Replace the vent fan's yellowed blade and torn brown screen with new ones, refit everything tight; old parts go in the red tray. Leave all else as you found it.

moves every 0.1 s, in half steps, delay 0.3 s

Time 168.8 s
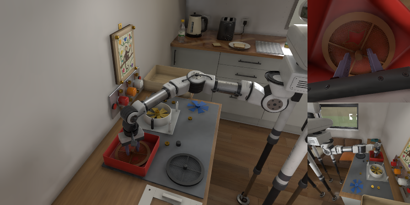C535 R474696421500600500411500454040e550622468

R518400539502546499500
R534422574500554500500
R548458604499554498500
R555486621499554498500
R556498622499554498500
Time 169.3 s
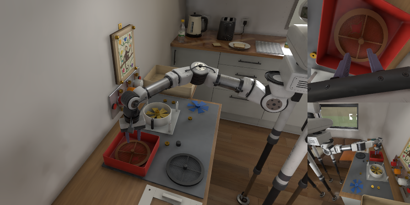C535 R476677426500600501403500478040e553612472

R556502622500554500500
R556502622502554499500
R556502622500554497500
R556502622499554498500
R553502622500554500500
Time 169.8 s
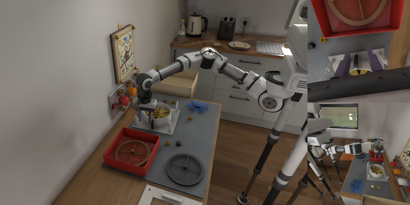C535 R490674457499600500404499526040e568603497

R550508614500552500500
R536528580500540500500
R520542545499526498500
R506532515500512497500
R501514504502504499500
